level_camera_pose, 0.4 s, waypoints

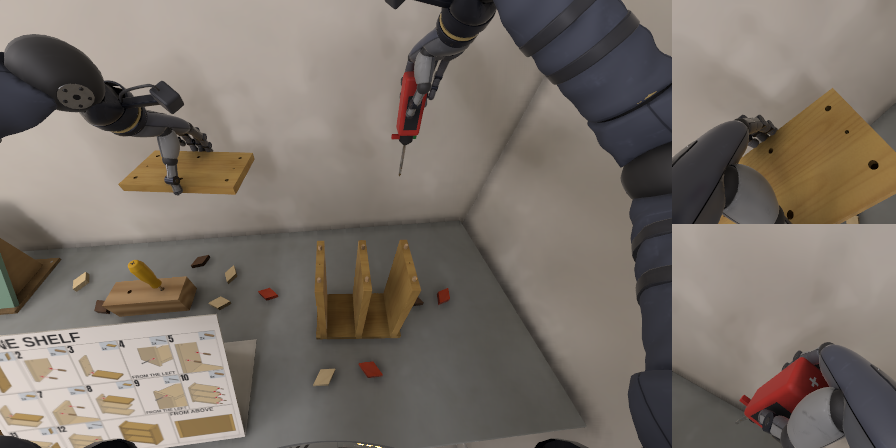R 149 187 481, 0 100 0, -7 0 100, 34, tips 25 29 122, 23 79 125, 4 78 125, -12 65 120, -27 73 109. L -287 279 406, -1 100 0, -7 0 -100, 96, tips 15 12 121, 21 -117 117, 4 -118 117, -12 -118 114, -28 -111 97. Base. Head 0 47. Camera 670, 0 73 68, 100 0 0
R537547370500600500493500600034t500500500i500500500m500500500r500500500l500500500 L428570351499600500493500400096t500500500i500500500m500500500r500500500l500500500 B500500500 E500500

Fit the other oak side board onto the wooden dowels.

R537546370500600500493500600019t501546472i498464489m501488497 L438566351499600500491500400096t500477504i499515505m500505501r500502501
